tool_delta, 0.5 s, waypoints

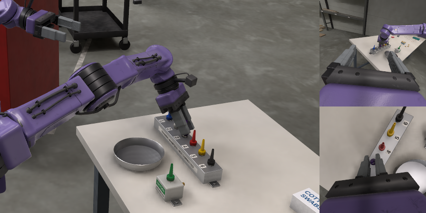R 138 755 1308, 48 85 -24, -43 -1 -90, 19. L -229 578 1539, 95 10 -29, -29 0 -96, 94. Camera 819, 4 47 88, 100 -8 0

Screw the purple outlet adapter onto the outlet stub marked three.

R500498501542500433515 L500500500
